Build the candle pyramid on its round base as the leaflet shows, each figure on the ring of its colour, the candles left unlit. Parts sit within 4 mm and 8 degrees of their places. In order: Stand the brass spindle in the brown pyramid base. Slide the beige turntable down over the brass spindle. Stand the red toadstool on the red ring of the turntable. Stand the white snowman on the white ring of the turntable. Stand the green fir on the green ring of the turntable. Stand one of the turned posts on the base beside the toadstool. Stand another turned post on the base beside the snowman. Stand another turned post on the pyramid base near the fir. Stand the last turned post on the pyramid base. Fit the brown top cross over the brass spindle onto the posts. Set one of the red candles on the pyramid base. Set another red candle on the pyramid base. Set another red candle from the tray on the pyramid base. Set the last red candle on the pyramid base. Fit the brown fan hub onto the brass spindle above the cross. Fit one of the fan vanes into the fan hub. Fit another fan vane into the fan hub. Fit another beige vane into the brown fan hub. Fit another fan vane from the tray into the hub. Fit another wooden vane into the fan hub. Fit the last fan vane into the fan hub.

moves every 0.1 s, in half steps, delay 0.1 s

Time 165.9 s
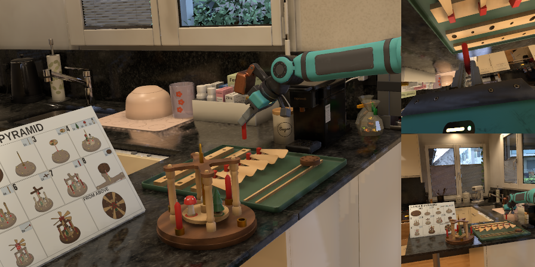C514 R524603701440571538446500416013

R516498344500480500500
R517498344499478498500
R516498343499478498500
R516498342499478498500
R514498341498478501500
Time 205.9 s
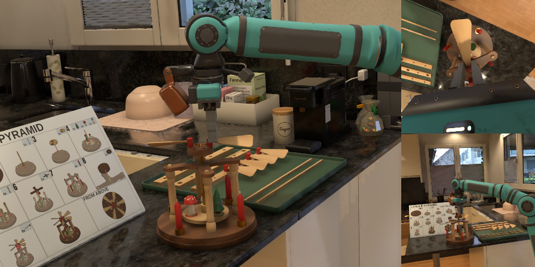C514 R501581572500600501495501400016

R502462504
R505452522
R509460548500504502500
R510484586498508502500
R513508617498514502510
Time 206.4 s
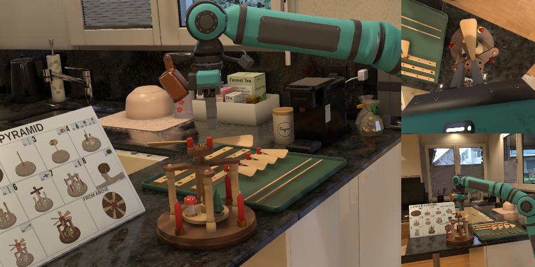C514 R501574577499600501493501400016

R514534635500518502500
R515550639500522502500
R517562635502524502500
R516570635502526502500
R517576631502526502500
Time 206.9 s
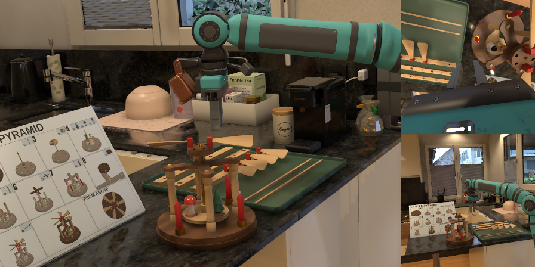C514 R504583607498600500478500402026

R516578630500526502500
R517580628501526502500
R516582628501526502500
R517582628502524499500
R517580625502522499500
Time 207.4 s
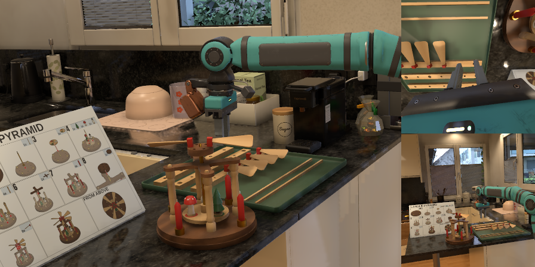C514 R507602637497600500458499409026

R518574616501520497500
R516566600499516498500
R511550572499510498500
R508534544
R504518518502502499500
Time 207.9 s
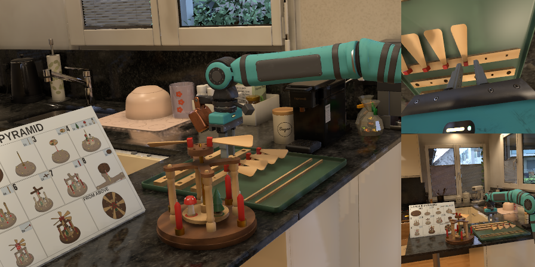C514 R510617660499600499447499415026

hold
hold
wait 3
R501496497
hold
hold
